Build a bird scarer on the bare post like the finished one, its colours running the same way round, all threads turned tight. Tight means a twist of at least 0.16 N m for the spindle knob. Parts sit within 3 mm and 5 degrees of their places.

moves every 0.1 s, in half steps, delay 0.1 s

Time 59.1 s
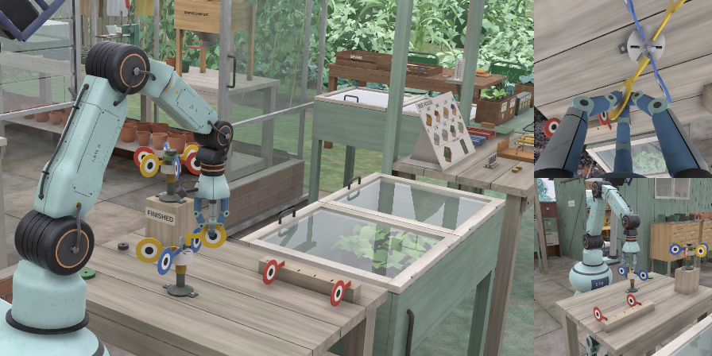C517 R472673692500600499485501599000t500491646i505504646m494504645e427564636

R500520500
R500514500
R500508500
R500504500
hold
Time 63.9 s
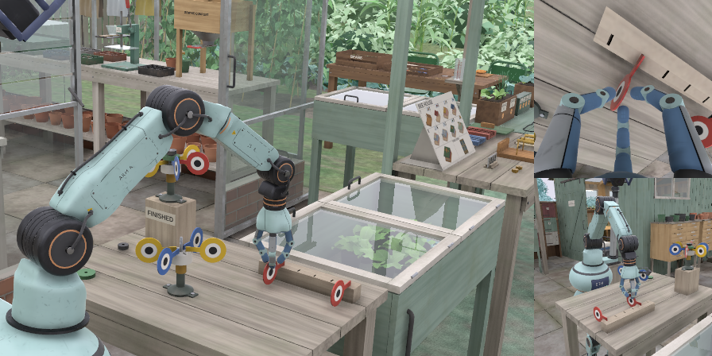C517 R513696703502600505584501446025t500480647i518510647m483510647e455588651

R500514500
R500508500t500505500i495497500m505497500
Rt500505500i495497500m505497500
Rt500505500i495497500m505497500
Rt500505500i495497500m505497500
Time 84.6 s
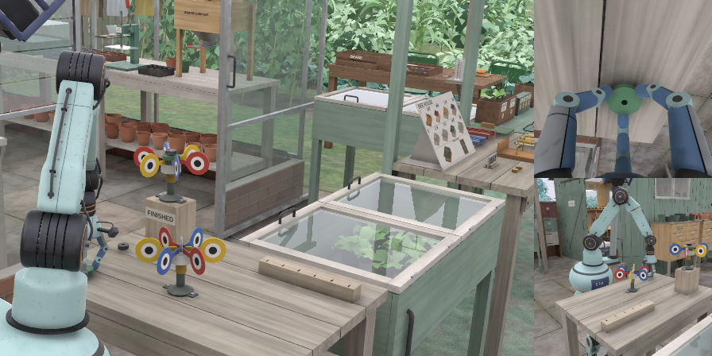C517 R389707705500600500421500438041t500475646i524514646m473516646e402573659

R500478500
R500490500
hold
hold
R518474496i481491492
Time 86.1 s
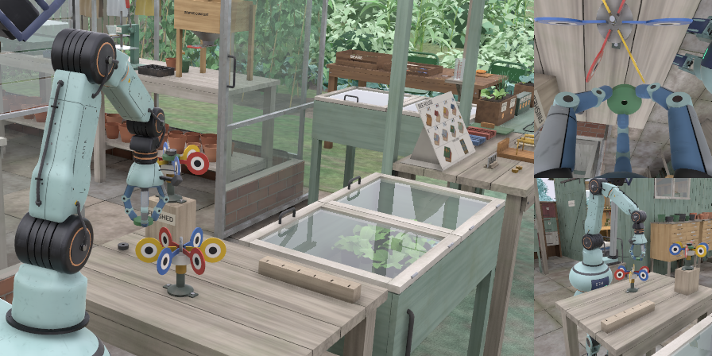C517 R430667695499600502421500439041t500475646i524514646m472516646e412557624

R609444473498502498500
R584476480
R556506489
R526514495
hold
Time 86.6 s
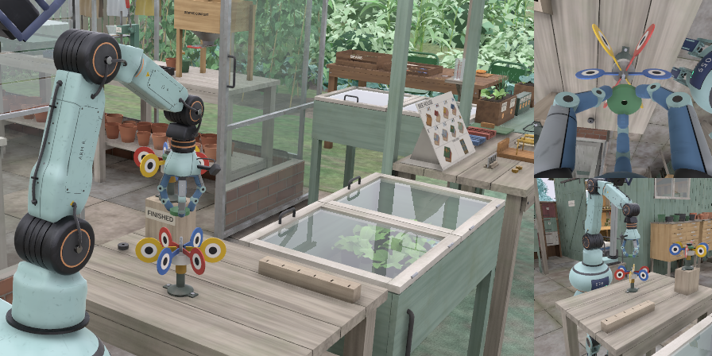C517 R455658689499600501420500440041t500475646i524514646m472516646e415557622

hold
Ri481492492m520488491
R500504500
R500520502
R500540502
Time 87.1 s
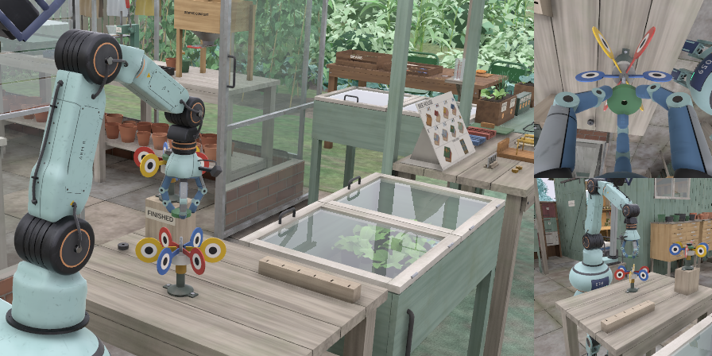C517 R455659689500600501420501440041t500475646i524515646m472516646e415557622

R502550500
R502550500
R500540500
R500530500
R500522500
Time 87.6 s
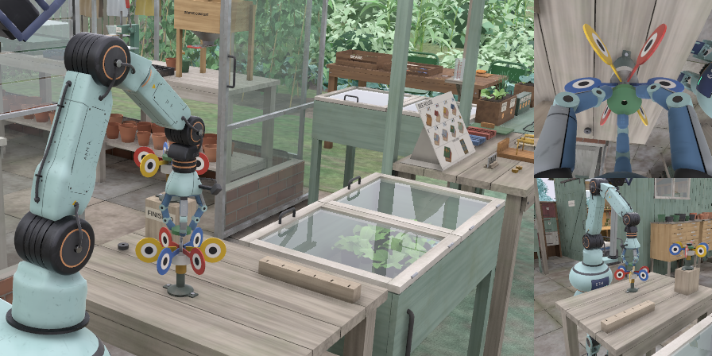C517 R455671689500600501420500440041t500475646i524515646m472516646e418559628

R500516500
R500514500500500502500
R500512500
hold
hold
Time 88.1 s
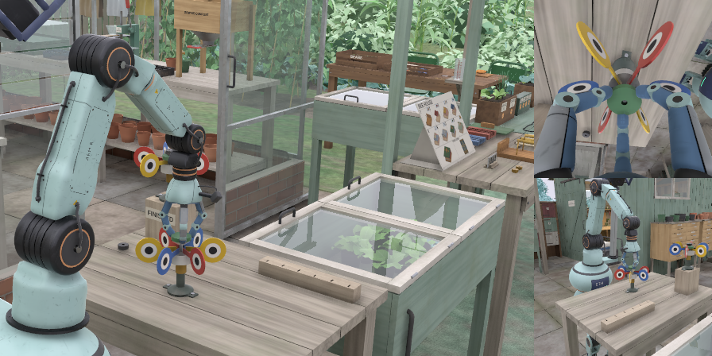C517 R455675689499600501420500440041t500475646i524515646m472516646e420560630

hold
R500514500
R500528500
R500526500m521490491
R500514500t500510496i486493494m516492494
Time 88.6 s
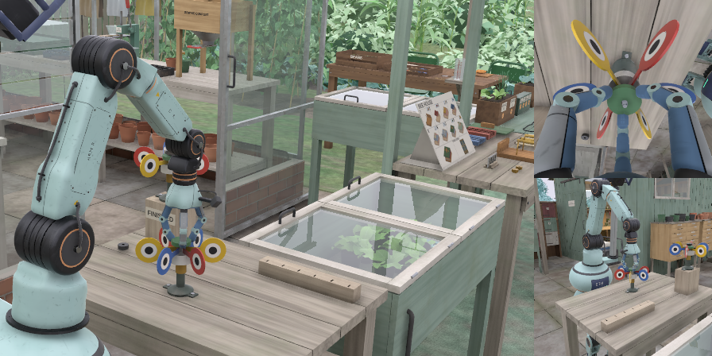C517 R455679689499600501420500440041t500475646i524515646m472516646e421561631

R500506500t500503499i495498499m506497499
Rt500499500i501501500m499500500
Rt500497500i502502500m497501500
Rt500495500i504502500m496502500
Rt500487500i509505500m492505500
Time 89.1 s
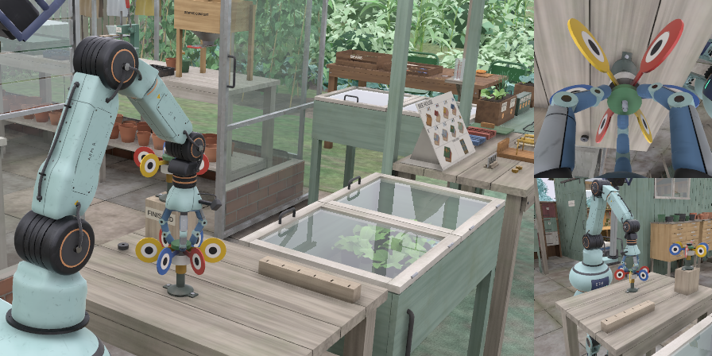C517 R455680689499600501420500440046t500472646i526516646m470517647e421561632

Rt500489500i507504500m494503500
Rt500494500i505502500m499501500
hold
hold
R498470500
R492442502t500504500i496498500m505497499
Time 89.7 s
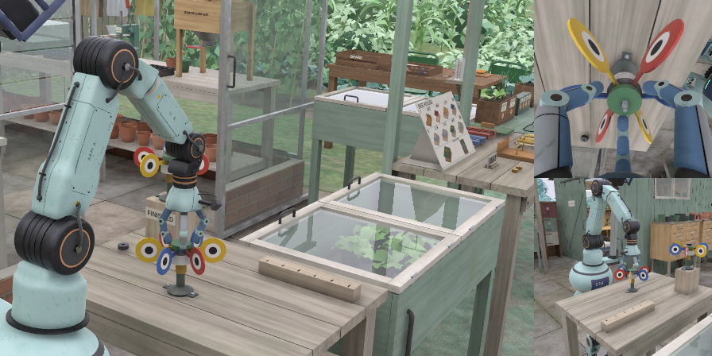C517 R455680689499600501420500440062t500461646i533519646m465520647e421561633

R464428513502502498500m505497499
R433434530502506498500t500504500i496498500m504497500
R407460548502508496500t500504500i496498500m504498500
R398494563502508498500i495497499m504498499
R400520575502510498500i498499500m502499500
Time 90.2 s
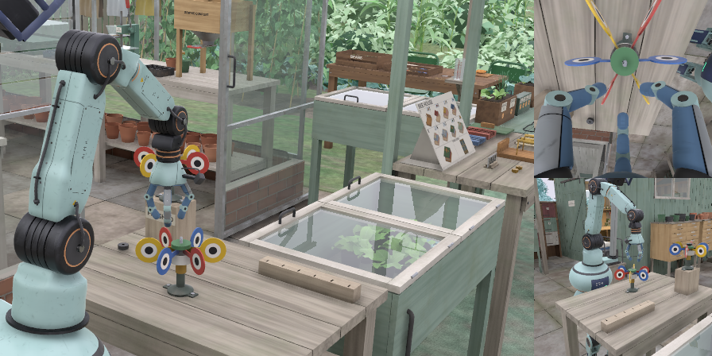C517 R442665695501600502418503443051t500466646i529517646m471517646e414557625

R406534580502510498500t500505499i494496498m506496498
R414544586502510498500t500499501i501500501m499501501
R424548588502510498500t500499501m499501501
R432556594502510496500
R440558598504510496500
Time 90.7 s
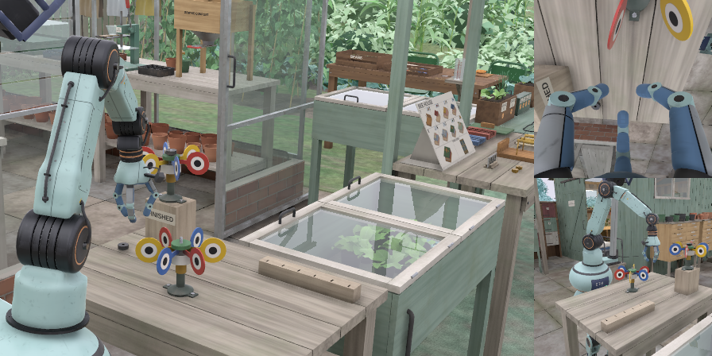C517 R418673717505600503413506450045t500469647i526515646m474515646e411563643

R449562599504510498500
R457566603504508498500
R469570601504508498500
R478572595502508498500
R490566568502504498500
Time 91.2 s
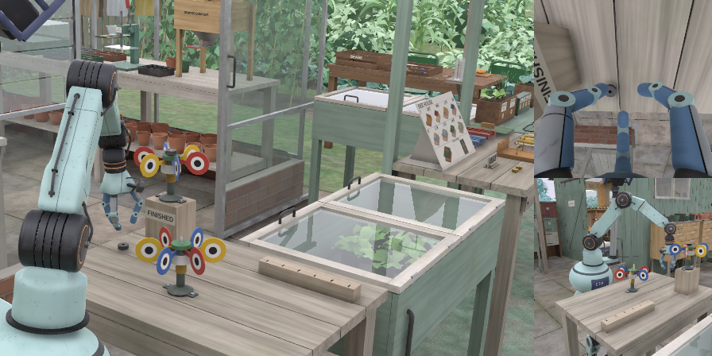C517 R405690743509600504410509458047t500468647i527516647m473516647e406581668

R499556540
R502532516
hold
hold
hold
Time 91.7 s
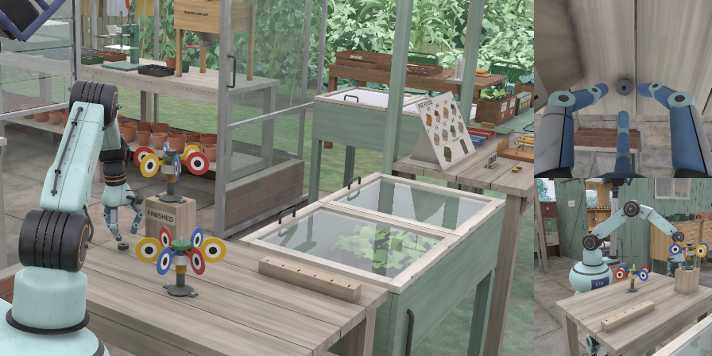C517 R403701754510599504409510460047t500468647i527516647m473516647e404592678

R504516500
R504530500
R504534498
R502530498
R500524500
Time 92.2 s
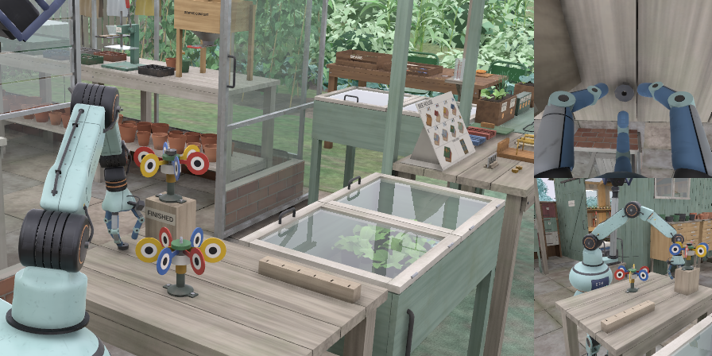C517 R404706754509599504409510460047t500468647i527516647m473516647e404594680

R500518500t500506500i495497500m504497500
R500512500
R500508500t500506500i495497500m504497500
Rt500506500i495497500m504498500
Rt500506500i495497500m504498500
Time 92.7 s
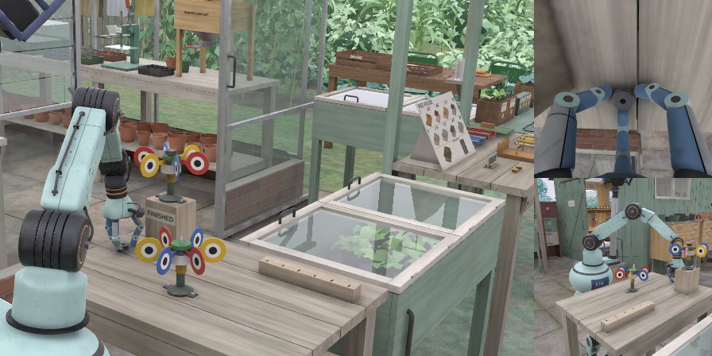C517 R404710753509599504409510460038t500473647i523513647m476514647e405597681

Rt500506500i495497500m504498500
Rt500506500i495497500m504497500
Rt500503498i496498498m503498498
Rt500509496i489493494m511494495
Rt500514493i482489490m517490491
